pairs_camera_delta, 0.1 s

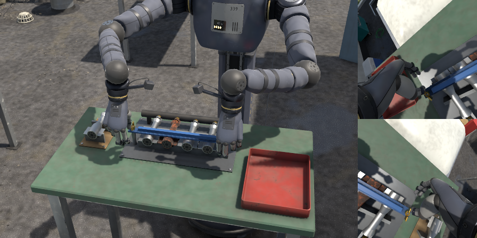R -168 47 1378, 13 50 86, -19 86 -47, 37, tips 12 22 124, 24 73 125, 6 74 125, -10 40 66, -22 39 60. L 143 80 1309, 13 50 86, 20 -86 47, 35, tips 19 -25 124, 23 -74 125, 6 -74 125, -10 -40 66, -21 -39 60. Base. Camera 908, -3 -82 -58

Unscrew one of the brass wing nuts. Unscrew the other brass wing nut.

R: position x=+9 y=-2 z=-2 grip=-2 thumb thumb_x=+5 thumb_y=+2 thumb_z=-1 index index_x=+0 index_y=+0 index_z=+0 middle middle_x=+0 middle_y=+0 middle_z=+0 ring ring_x=+0 ring_y=+0 ring_z=-1 little little_x=+0 little_y=+0 little_z=+0 | L: position x=+8 y=-1 z=+1 rotation rx=+0.1 ry=+0.0 rz=+0.0 grip=+1 thumb thumb_x=-6 thumb_y=+2 thumb_z=+0 index index_x=+0 index_y=+0 index_z=+0 middle middle_x=+0 middle_y=+0 middle_z=+0 ring ring_x=+0 ring_y=+0 ring_z=+0 little little_x=+0 little_y=+0 little_z=+0 | base forward=+0 left=+0 turn_left=+0.0
